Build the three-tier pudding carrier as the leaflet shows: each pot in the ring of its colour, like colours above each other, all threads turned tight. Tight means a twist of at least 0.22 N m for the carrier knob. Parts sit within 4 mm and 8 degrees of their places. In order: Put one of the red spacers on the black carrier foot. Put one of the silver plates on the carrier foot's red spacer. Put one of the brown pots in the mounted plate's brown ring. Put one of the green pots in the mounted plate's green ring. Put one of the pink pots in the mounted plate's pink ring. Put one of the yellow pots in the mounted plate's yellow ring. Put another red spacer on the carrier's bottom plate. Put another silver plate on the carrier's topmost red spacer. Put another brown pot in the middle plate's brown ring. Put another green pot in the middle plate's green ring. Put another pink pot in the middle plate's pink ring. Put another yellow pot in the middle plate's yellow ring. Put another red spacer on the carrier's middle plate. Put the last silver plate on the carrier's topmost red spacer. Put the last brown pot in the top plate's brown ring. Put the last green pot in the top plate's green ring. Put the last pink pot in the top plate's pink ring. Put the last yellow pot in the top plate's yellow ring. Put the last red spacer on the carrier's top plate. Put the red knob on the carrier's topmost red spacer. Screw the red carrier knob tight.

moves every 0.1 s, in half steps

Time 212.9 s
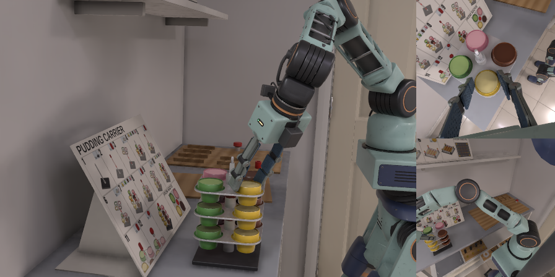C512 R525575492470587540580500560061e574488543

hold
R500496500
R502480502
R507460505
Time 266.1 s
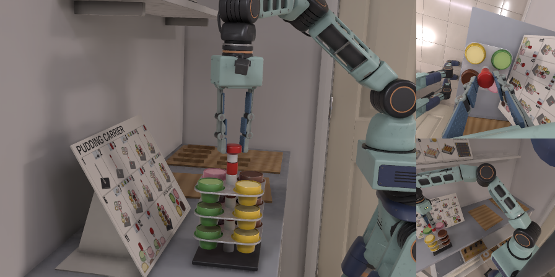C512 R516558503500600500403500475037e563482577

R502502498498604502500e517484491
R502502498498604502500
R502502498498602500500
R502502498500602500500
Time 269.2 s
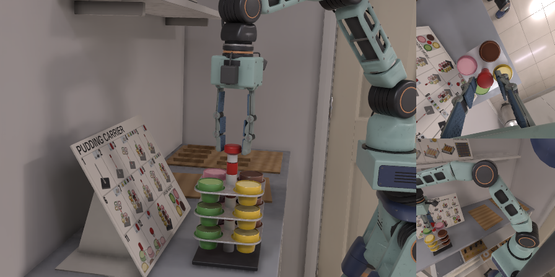C512 R516559504500600500591500459047e581471561

hold
R500500500500496500500
R502500498500482500500
R504502497500464500500
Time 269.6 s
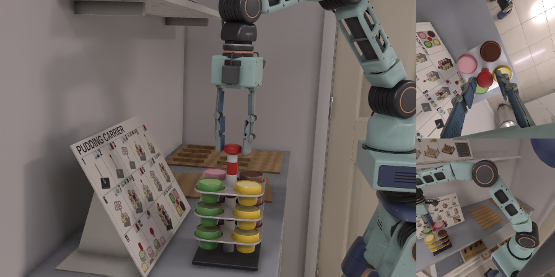C512 R516559503500600500595500468047e581471561

R502502498500442500500
R500500500500426500500
R500500500500412500500
R500500500500402500500
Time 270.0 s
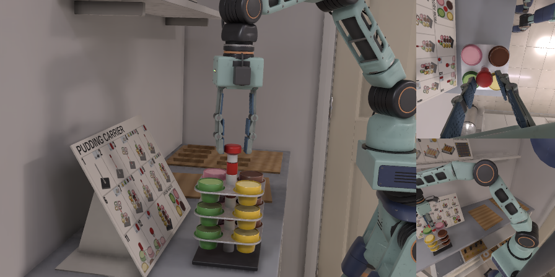C512 R517559503500600500597500526047e579471563

R498500500502398502500
R500500500502396500500e483508520
R500500500500398500500
R498500502500398500500
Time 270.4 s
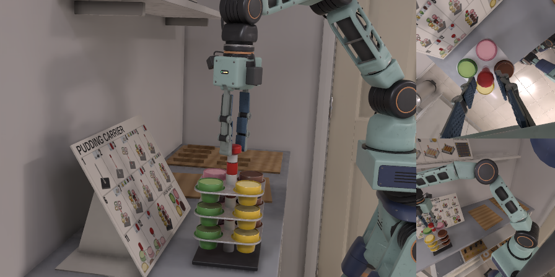C512 R516559503499600500549500587047e576473567

R500500500500396500500
R500500500502396500500
R500500500502396500500e481514516
R500500500502396500500
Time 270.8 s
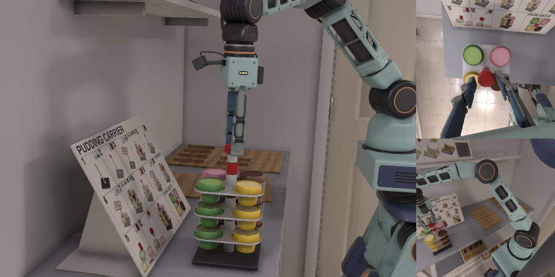C512 R517559503499600500472500596047e572475570

R498500500500398500500
R500500500500398500500
R500500502502396500500
R500500500502396500500e476518515
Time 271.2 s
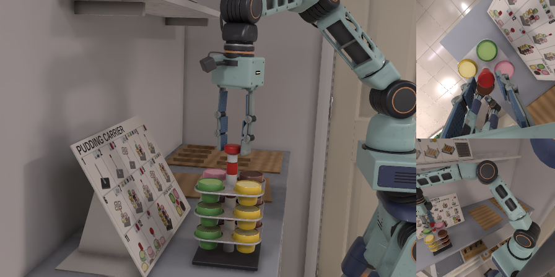C512 R517559503499600500413499549047e569477573

R500502498502396500500
R498502502502398500500
R500500500500398500500
R500500500500398500500
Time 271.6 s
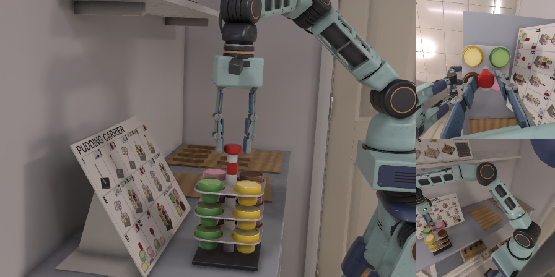C512 R517559503499600500404499473047e565481577

R500500500502396500500e478522512
R500500500502396500500
R500500500502400500500
R500500500500400500500
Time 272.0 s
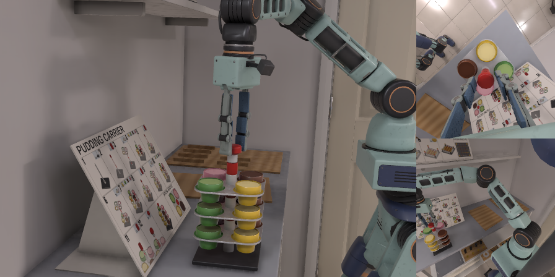C512 R517559503500600500451500413047e561485579

R498500500500410500500e484522511
R500502502502422500500
R500500500502440500500
R500500500500458500500
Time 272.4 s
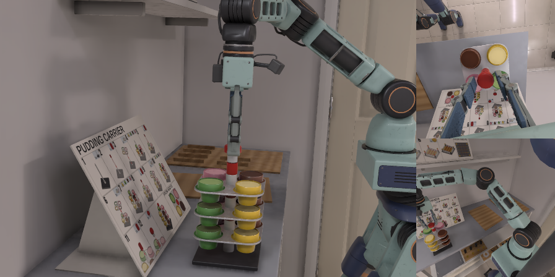C512 R517559503500600500503500400047e558489581

R500500500500480500500
hold
R500500500500500500500
R500500500500500500481
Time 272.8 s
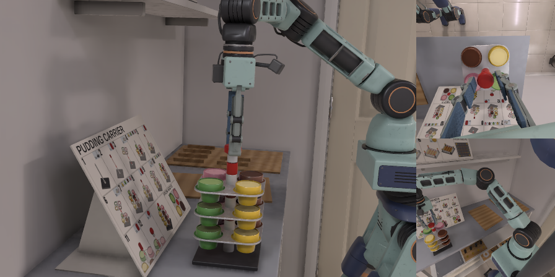C512 R517559503500600500509500400047e558489581

hold
hold
hold
hold
hold
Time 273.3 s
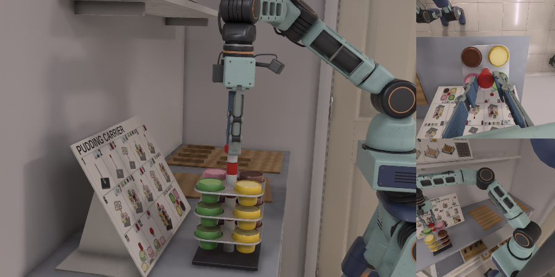C512 R517559503500600500508500400037e558489581

R500500500500504500500
R500500500500518500500
R500502500500536500500
R500502500500556500500
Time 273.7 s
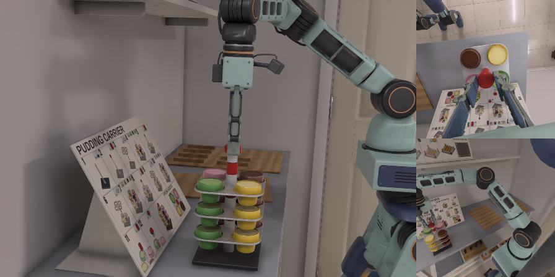C512 R517559503500600500494500400037e559488580

R500502500498572500500e507488496
R500502500498588500500
R500502500498600500500
R500500500498604500500
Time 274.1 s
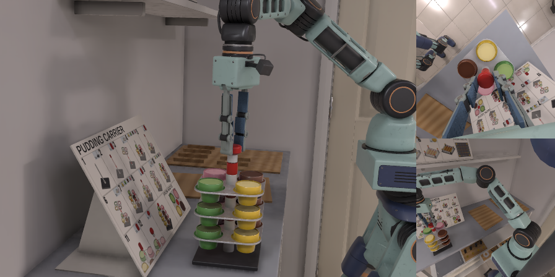C512 R516559503500600501435501424037e561485578

R502500500498602502500e515482493
R502500500498604502500
R502500500498602500500
R502500500500602500500
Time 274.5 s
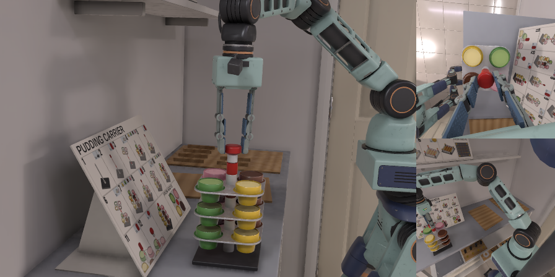C512 R516559503500600500400500492037e565481577

R502500500500604500500
R502500500500606500500
R504500499500602500500e514488487
R504500499500602500500
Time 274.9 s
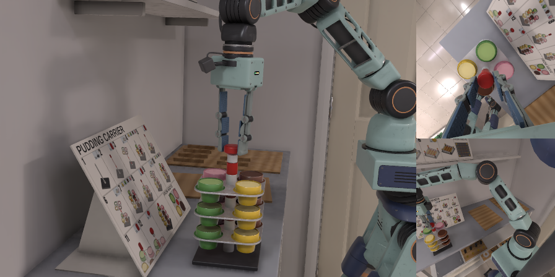C512 R516559503500600500424499565036e569477573

R504500499498604500500
R504500497498604500500
R504500497498604498500
R504500497498604498500
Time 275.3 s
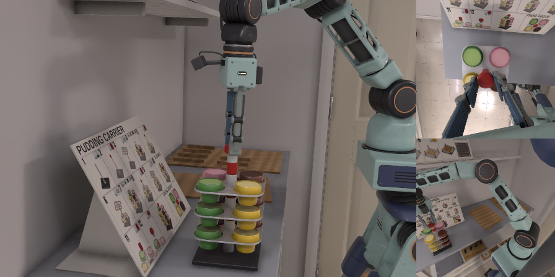C512 R516559504499600501493499600036e573474569

R504500497498604498500e514492489
R506500497498602500500
R506500497498602500500
R506500497496604501500
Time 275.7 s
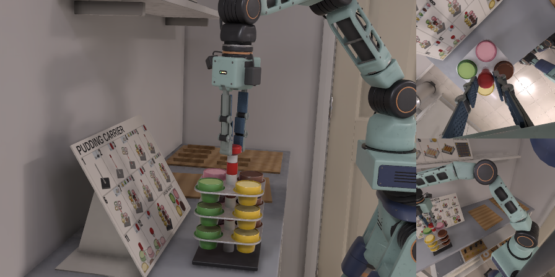C512 R516559504500600501567499575037e576473566

R506500497496602501500
R505500495498602500500e514494489
R505500495498600502500
R505500495498590502500
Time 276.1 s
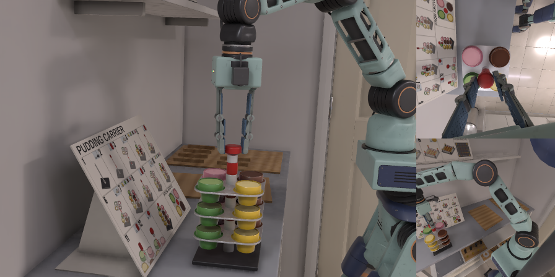C512 R516559504500600500600500506037e579472563

R505500495500578500500
R503500495500560500500
R503500495500542500500
R503500495500522500500
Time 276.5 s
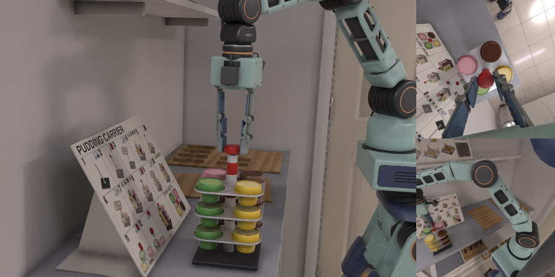C512 R516559504500600501592500460036e581471560

hold
hold
R503500495500498500511
hold
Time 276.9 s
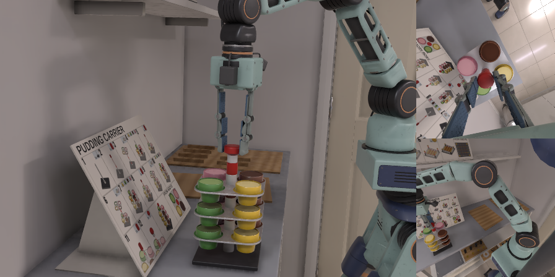C512 R516559504500600501590500457037e581471560

hold
hold
R500500500500496500500
R500500500500482500500
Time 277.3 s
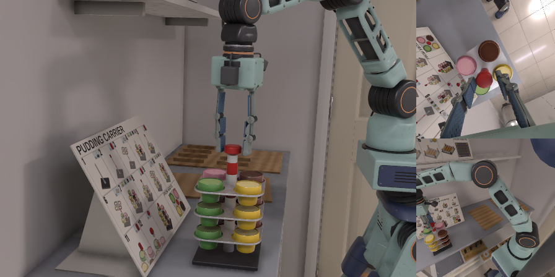C512 R516559503500600501591500458048e581471560

R500500500500464500500
R500500502500444500500
R500500502500426500500e489502518
R500500500500410500500
